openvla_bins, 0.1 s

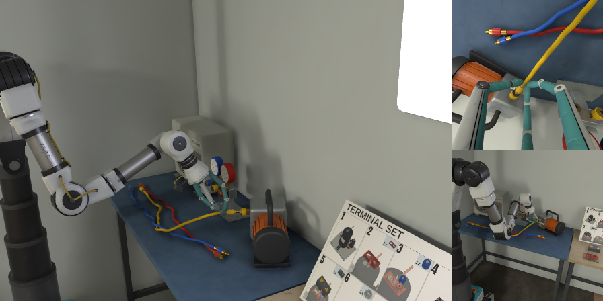R -9 202 1647, 52 78 35, -6 -37 93, 4, tips 0 -18 198, 4 1 199, -3 0 200. Base. Camera 815, -4 -95 -31

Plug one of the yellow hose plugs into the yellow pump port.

130 128 129 128 130 129 76 128 130 127 126 127 126 130 127 126 128 128 128
